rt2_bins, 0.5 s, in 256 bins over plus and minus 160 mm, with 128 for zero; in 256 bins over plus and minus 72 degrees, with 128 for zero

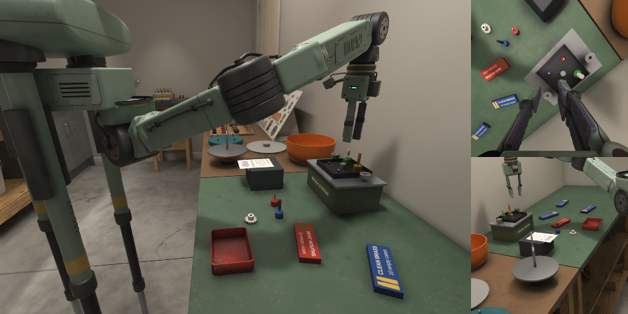R 795 -25 215, -1 1 -100, 71 71 -1, 31. Base. Camera 431 -610 382, 9 93 -35, 99 -10 -2

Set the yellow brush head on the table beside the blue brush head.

0 157 134 100 128 128 128 190 128 128 128
